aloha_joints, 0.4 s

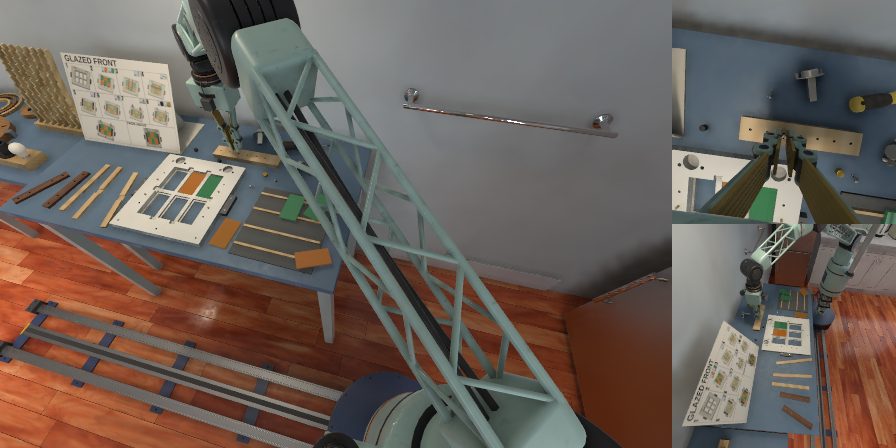R joints -47 66 49 0 65 47, 744 777 922, 0 0 -100, 0 -100 0, 9. Torso joints 164. Base. Camera 49 227 1581, 55 13 -82, 24 -97 0
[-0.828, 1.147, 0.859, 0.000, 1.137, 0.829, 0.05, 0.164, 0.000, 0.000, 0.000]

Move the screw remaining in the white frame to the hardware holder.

[-0.828, 1.148, 0.862, 0.000, 1.133, 0.829, 0.00, 0.163, 0.000, 0.000, 0.000]
